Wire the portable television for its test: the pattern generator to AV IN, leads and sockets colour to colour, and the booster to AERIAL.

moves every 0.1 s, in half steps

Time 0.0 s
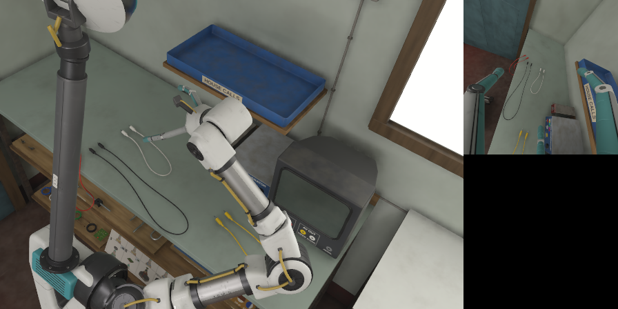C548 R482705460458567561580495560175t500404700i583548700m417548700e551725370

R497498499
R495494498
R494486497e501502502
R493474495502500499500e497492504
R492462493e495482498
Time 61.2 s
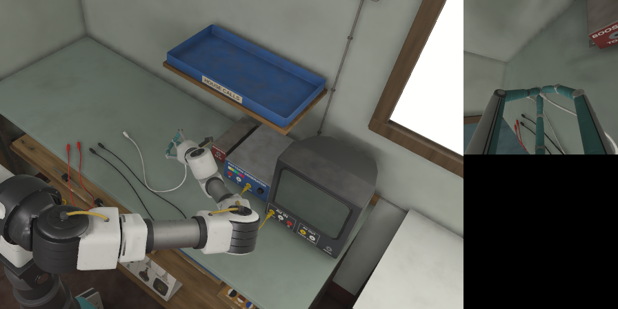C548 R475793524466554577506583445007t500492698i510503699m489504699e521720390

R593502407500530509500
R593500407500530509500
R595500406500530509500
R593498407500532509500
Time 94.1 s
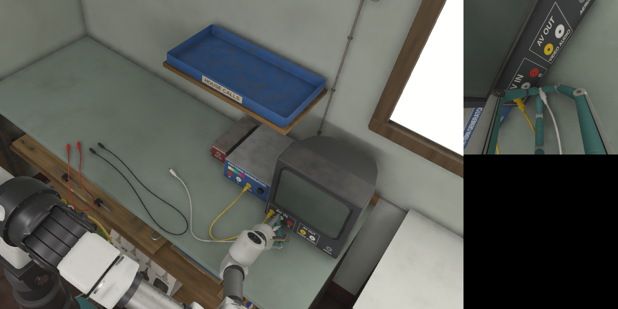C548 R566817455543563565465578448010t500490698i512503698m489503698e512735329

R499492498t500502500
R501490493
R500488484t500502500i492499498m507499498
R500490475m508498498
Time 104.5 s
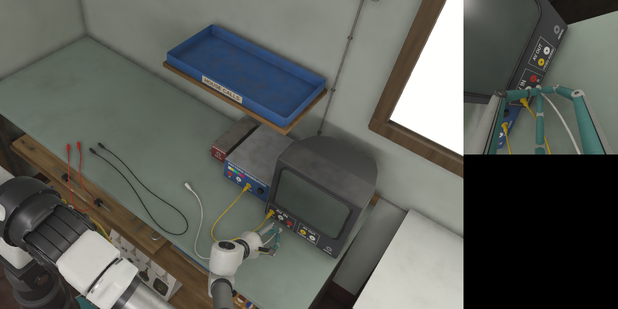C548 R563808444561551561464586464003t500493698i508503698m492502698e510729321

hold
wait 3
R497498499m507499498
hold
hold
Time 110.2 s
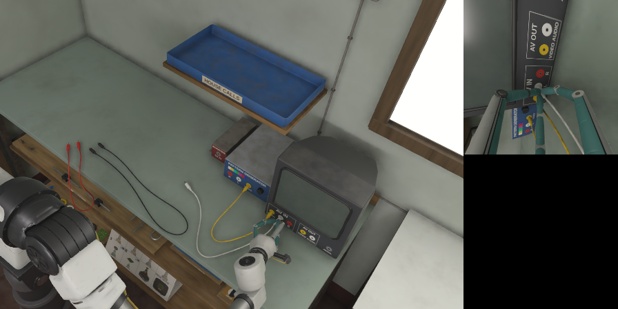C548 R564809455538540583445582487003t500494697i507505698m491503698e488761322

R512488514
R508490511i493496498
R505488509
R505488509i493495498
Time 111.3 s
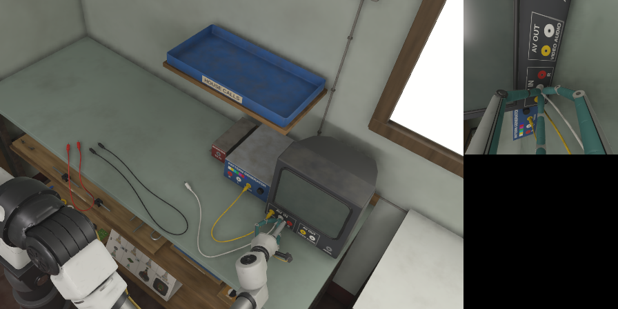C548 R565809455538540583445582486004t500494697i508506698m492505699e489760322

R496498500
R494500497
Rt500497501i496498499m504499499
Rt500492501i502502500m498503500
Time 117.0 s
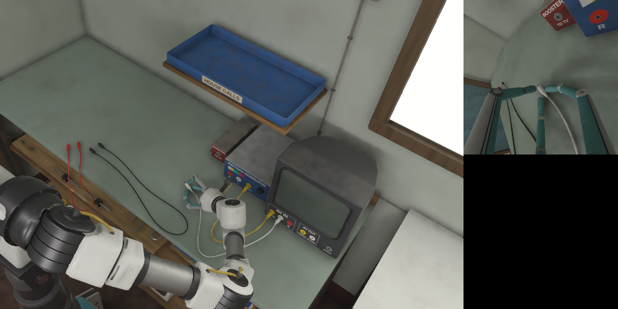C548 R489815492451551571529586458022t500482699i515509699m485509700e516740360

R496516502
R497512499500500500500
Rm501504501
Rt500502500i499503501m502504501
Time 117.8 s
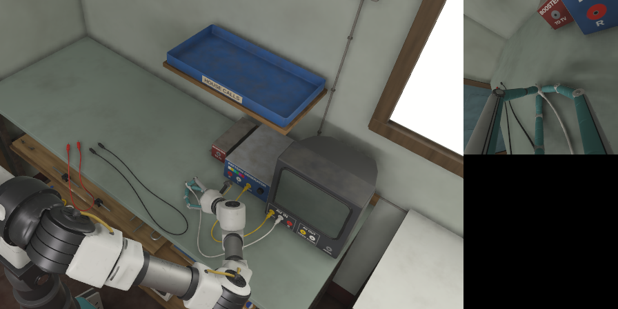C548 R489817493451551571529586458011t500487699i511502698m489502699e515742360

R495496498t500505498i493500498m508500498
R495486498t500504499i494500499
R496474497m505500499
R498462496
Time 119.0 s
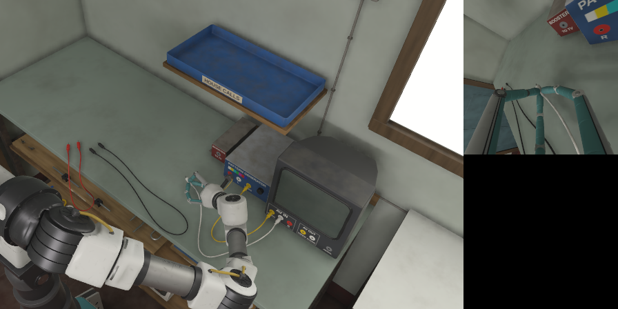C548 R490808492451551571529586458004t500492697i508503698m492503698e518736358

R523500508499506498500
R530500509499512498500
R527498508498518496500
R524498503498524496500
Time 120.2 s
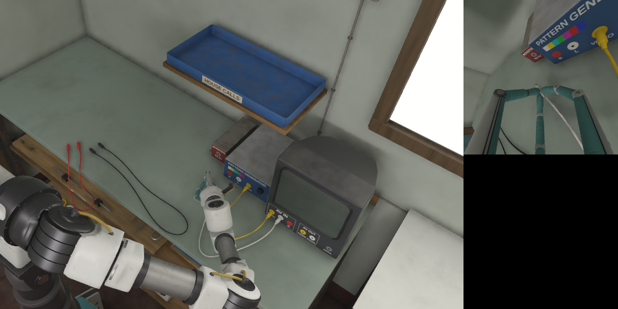C548 R504809494489554584512584448004t500492697i508503698m492503698e520732353

R508496498501530497500
R506496499498530496500e505490509
R506496499500532496500
R506498499500532496500
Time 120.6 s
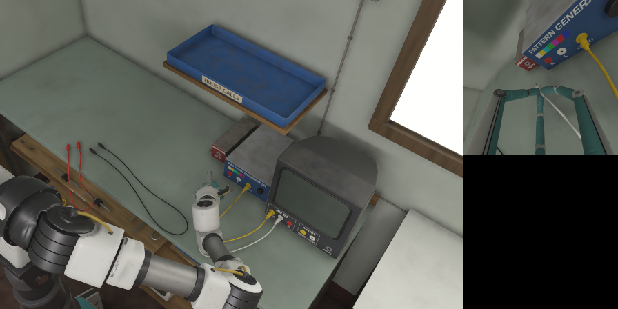C548 R507809494506554584503584446004t500492697i508503698m492503698e520730354

R508498498500530496500
R510498497500530496500e500506516
R510498497500530496500
R512498496499530494500
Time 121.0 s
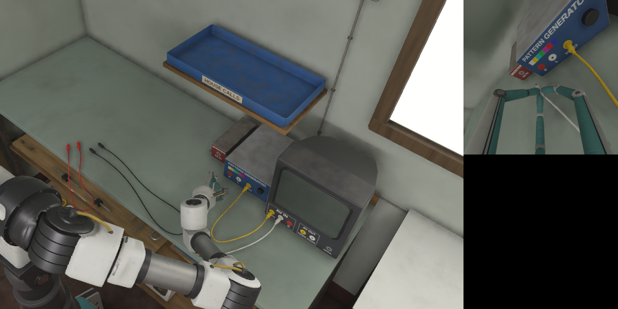C548 R511809493523553582495584446004t500492697i508503698m492503698e520732357

R513498495499530494500
R520498494501530493500
R520498494501530493500
R524498494500530491500
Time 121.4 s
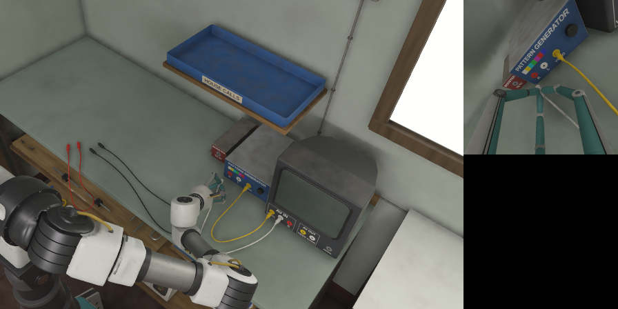C548 R515809492539552576489584448004t500492697i508503698m492503698e519735361

R526496493499530489500
R527498490499526489500
R527498490499522489500
R520498491498518492500
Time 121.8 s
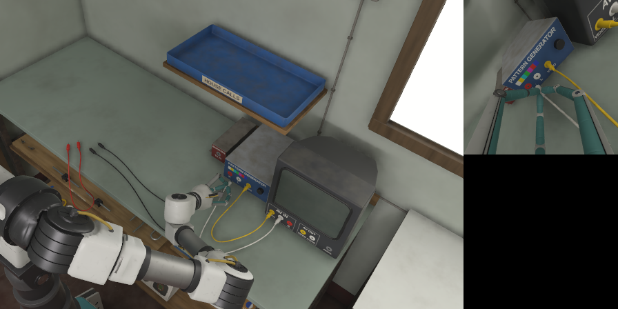C548 R522809490553550568486585449004t500492697i508503698m492503698e517739364

R515498494499514494500
R507498496
hold
hold
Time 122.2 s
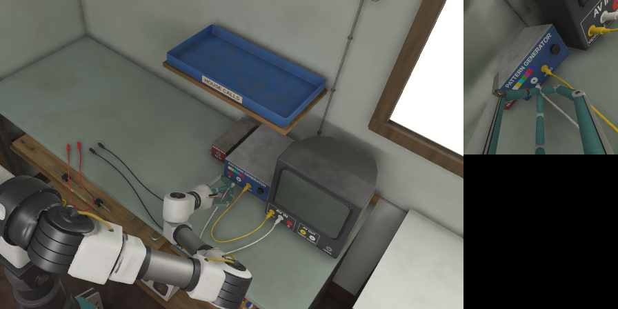C548 R523809489557549566485585449004t500492697i508503698m492503698e516740366

hold
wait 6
R503496505t500501500m506499498
R506496511499502498500i494499498
R508494514501502497500
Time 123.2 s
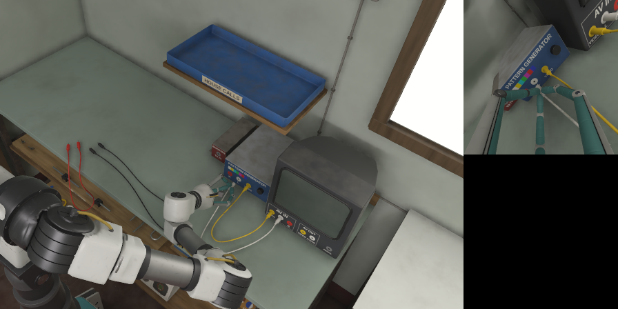C548 R524809490558549565485585449004t500492697i508503698m492503698e516740367

R508496514502504499500
R506496511502502499500
R502498508
R500500504
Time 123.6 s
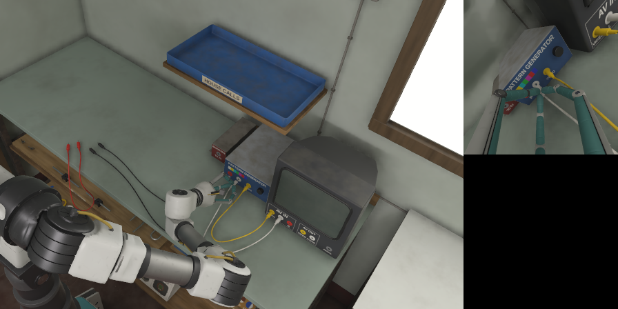C548 R526809492559548565485585450004t500492697i508503698m492503698e516741368

R498502505
R500500504
R500500504
R503498505
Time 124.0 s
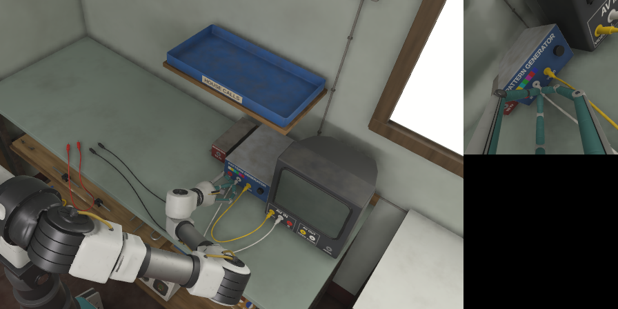C548 R526809493559548565485585450004t500492697i508503698m492503698e516741369

R503496505
R503494505m506498498
hold
hold
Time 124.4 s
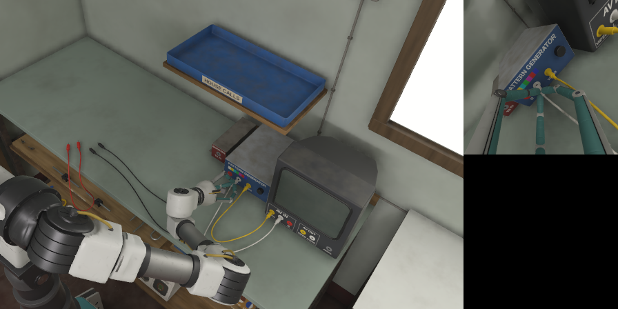C548 R527809494559548565485585450003t500493697i508503698m492503698e516741369

hold
R503498505
R507498510
R509498513
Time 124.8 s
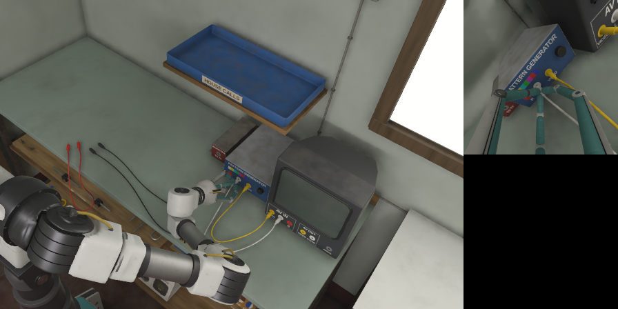C548 R527809494559548565485585450003t500493697i508504698m492503698e516741370

R510496515
R511494517
R514492518
R513492516
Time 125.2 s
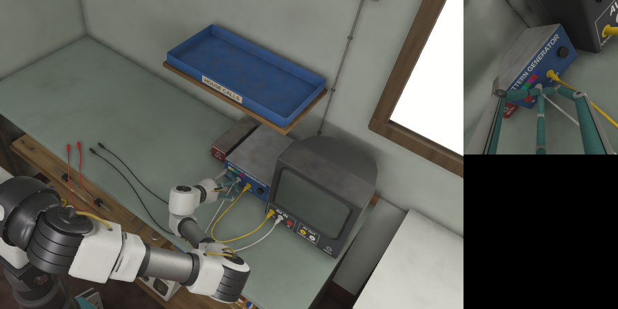C548 R529809496559549565485585450004t500493697i508505697m492505698e516741371

R509492513
R507490510
hold
Ri495495499
hold
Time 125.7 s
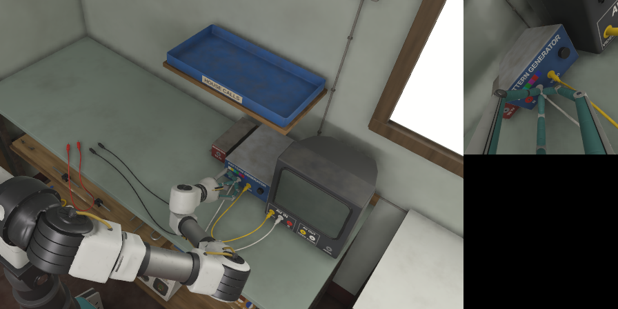C548 R529809496559549565485585449005t500493697i508507698m492506698e516740371

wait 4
R503494505
R499496503
R496498500
R494500497
Rt500498500i498498499m503498499
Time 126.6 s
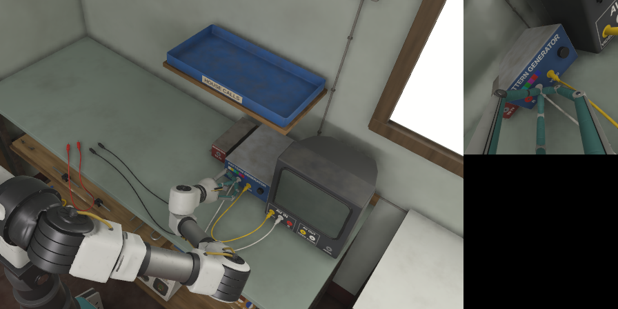C548 R528809496559548565485585450004t500493697i508505698m492504698e516741371

Rt500493501i503502500m497502500
Rt500491502i506504501m493505501
Rt500493502i506504502m493505502
hold
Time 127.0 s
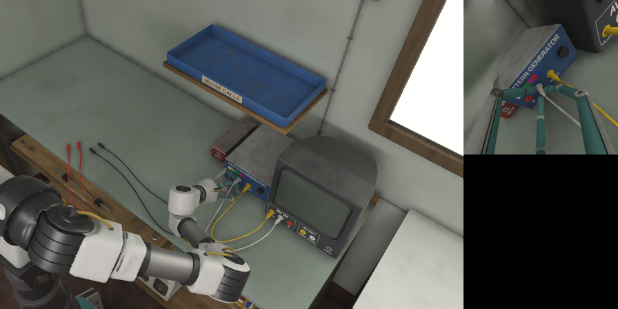C548 R528809496559548565485585450019t500484699i514508699m486508699e516741371

Rm499501500
hold
R496496502
hold
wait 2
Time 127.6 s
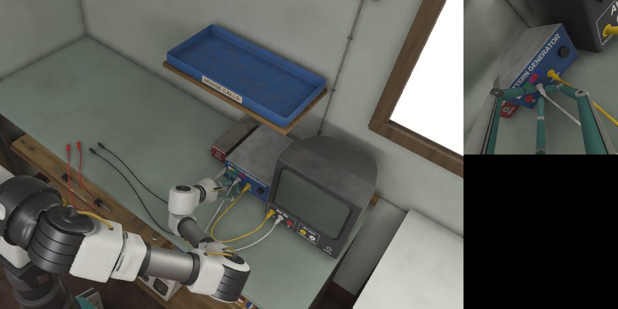C548 R528809496559548565485585450021t500483700i515509700m485509699e516741371

R494486497
R490474494
R484456488e514478488
R479442482
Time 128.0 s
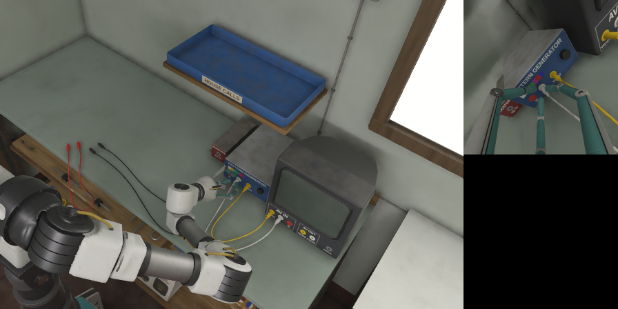C548 R526804495559548565485585450021t500483700i515509700m485509699e517740370

R462432479500492500500
R441436484499484503500
R417456501500472504500
R399482522499462507500
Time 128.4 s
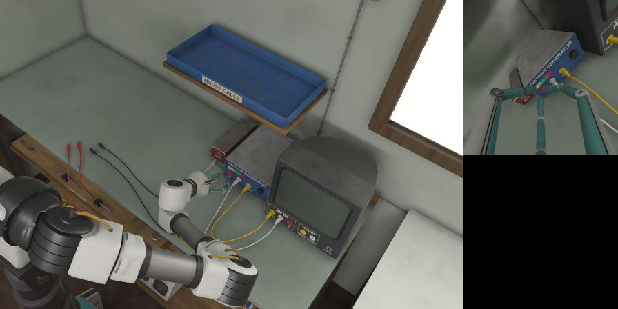C548 R515795493550549571489585448021t500483700i515509700m485509699e519735366

R387500535499456507500
R384504541498454508500
R381506541498454508500
R384506541498454508500e502490526
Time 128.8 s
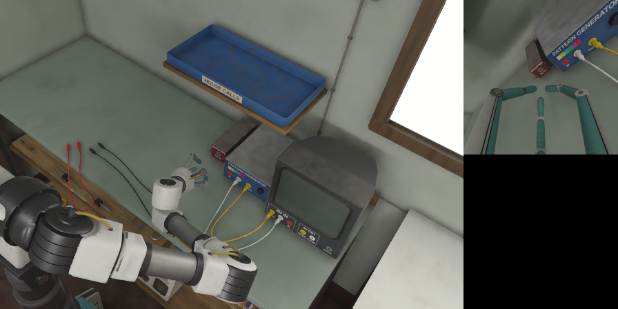C548 R493796501527552581500584446021t500483700i515509700m485509699e519735368

R384504541498454508500e502488533
R385502543495454507500e503486539
R385502543495452507500e500486547
R383502544494452506500e501482556
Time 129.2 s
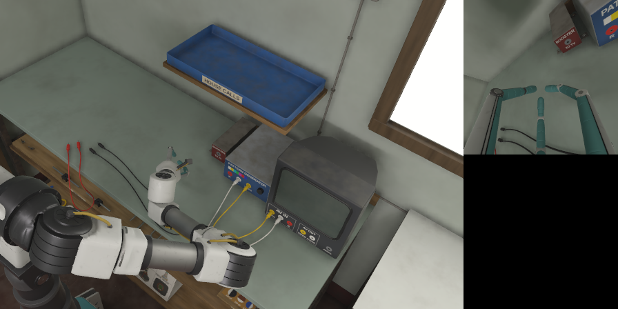C548 R471797509501555583512583445021t500483700i515509700m485509699e519733376

R384500546494452506500e497476567
R384498546492454506500e495472575
R384498546491454505500e491464586
R384500546493454504500e485458596
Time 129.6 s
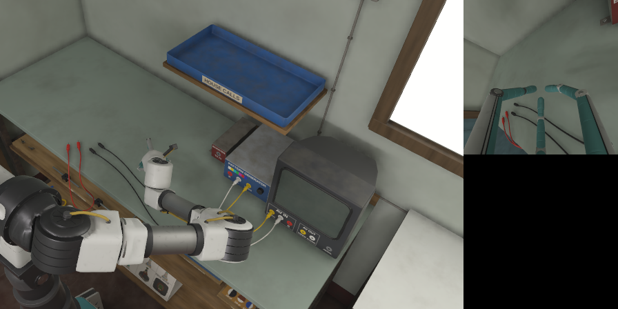C548 R449798517476558578525581447021t500483700i515509700m485509699e518729390

R382504547493454504500e478452607
R380508548492454502500e468448614
R380514548490454503500
R383520549491454500500
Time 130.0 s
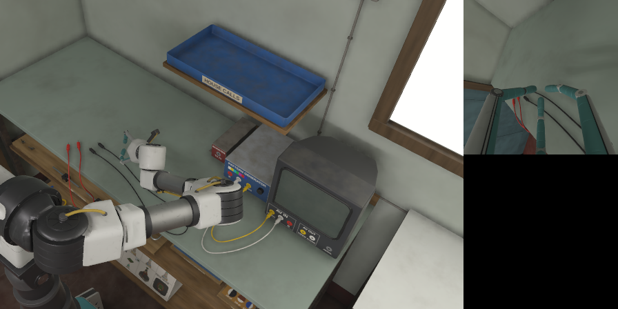C548 R427800525454561565538579452021t500483700i515509700m485509699e512721410

R395528545491458500500
R411532536493466499500
R442536522496478500500
R471536509
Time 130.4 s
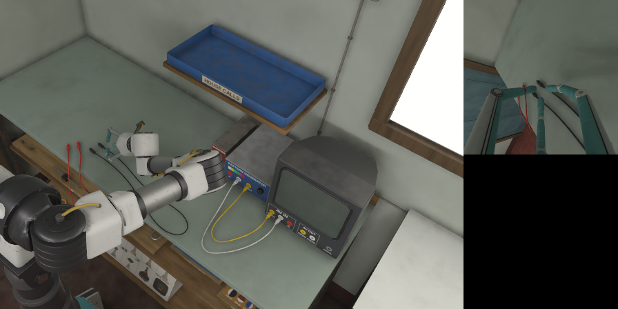C548 R412807530443563552546578457021t500483700i515509700m485509699e501715428

R491528500
hold
hold
R498500501
hold
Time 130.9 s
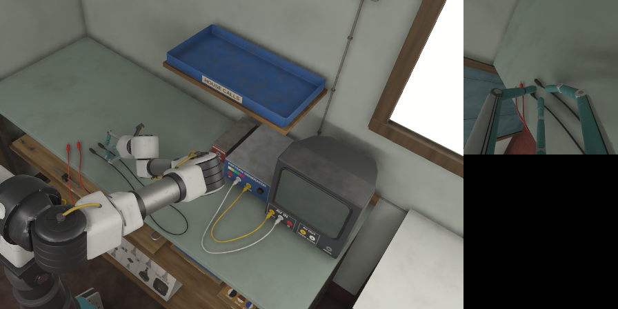C548 R411809530442563552547578458021t500483700i515509700m485509699e499717429

hold
R497498499
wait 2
R489502506504500503500
R480506513506500508500
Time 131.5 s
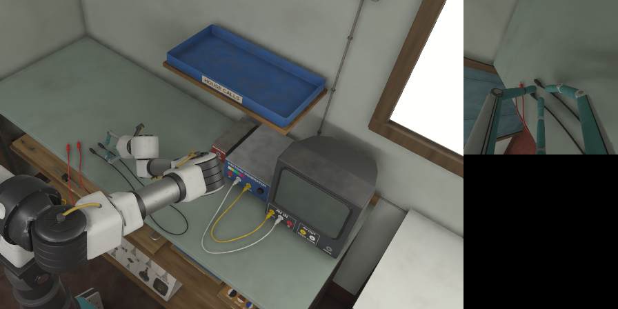C548 R411809531442562553546578458021t500483700i515509700m485509699e499718429

R470514520511502512500
R463516529515502515500
R465524528514502513500
R470526525510502510500
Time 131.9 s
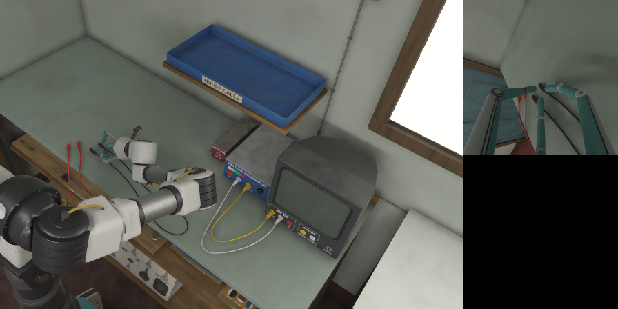C548 R405812535438554557540584464021t500483700i515509700m485509699e495733426

R480526518
R487524509
R493520504
R496516500
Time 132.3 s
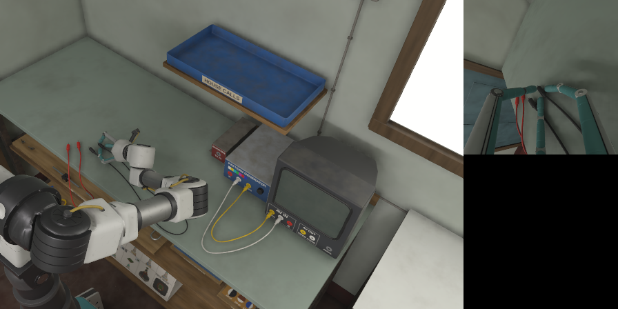C548 R403816538437551558537586465020t500483700i515507700m485507699e491740425

R497514499i500502500
Rm499503501
Rt500504500i496502500m503502501
Rt500504499i495502499m503502500
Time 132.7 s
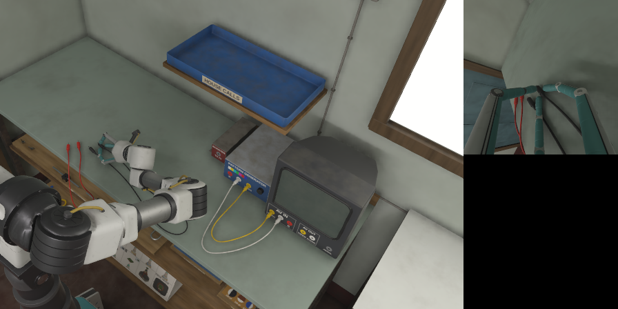C548 R403817538437551558537586465017t500484700i514503699m486504698e490740425

Rt500505498i493501499m506501499
Rt500504499i493501499m506501499
hold
Rt500502500i497501500
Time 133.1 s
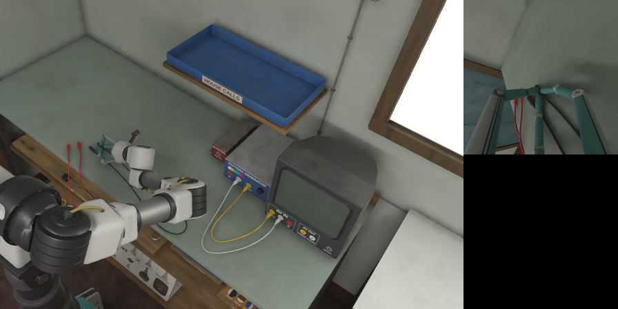C548 R402817538437551558537586465006t500489698i508502697m490501698e490740425

R500498500t500502500i497501500m504502500
R500492500
R500480500t500503500i496501500m505502500
R502470499i496499499m505501499
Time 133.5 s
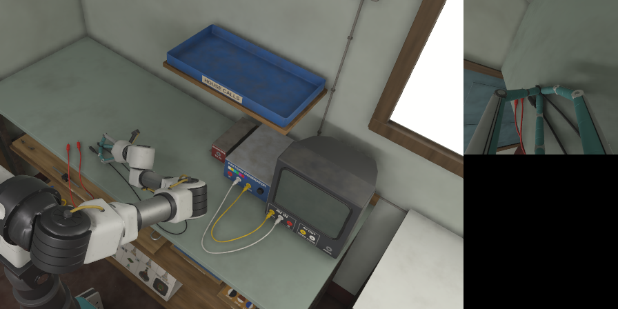C548 R403816538437551558537586465005t500492698i508503698m491503698e491740425

R501460497i495498499m505499499
R502458495t500502500
R500462496
Rt500501499
